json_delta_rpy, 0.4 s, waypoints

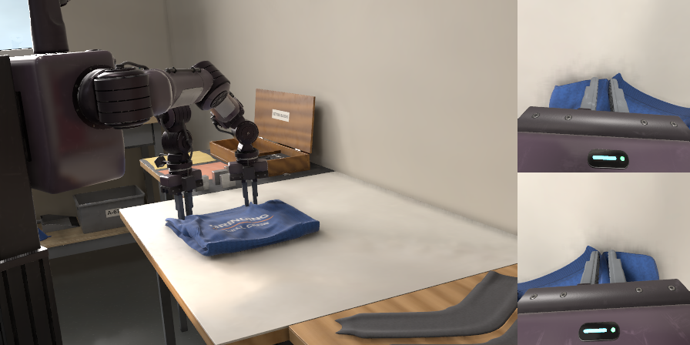R 606 21 834, 0 0 -100, 76 -65 0, 13. L 419 93 835, 0 0 -100, 100 -5 0, 16. Base. Camera -539 -1205 1307, 68 70 -22, 70 -71 -8

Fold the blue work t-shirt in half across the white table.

{"right": {"position": {"x": 0.4, "y": -0.1, "z": -3.3}, "rotation": {"roll": 0.1, "pitch": 0.0, "yaw": 0.0}, "grip": 0.08}, "left": {"position": {"x": 0.1, "y": 0.3, "z": -3.6}, "rotation": {"roll": 0.3, "pitch": 0.3, "yaw": 0.0}, "grip": 0.10}, "base": {"forward": 0.0, "left": -0.1, "turn_left": 0.0}}
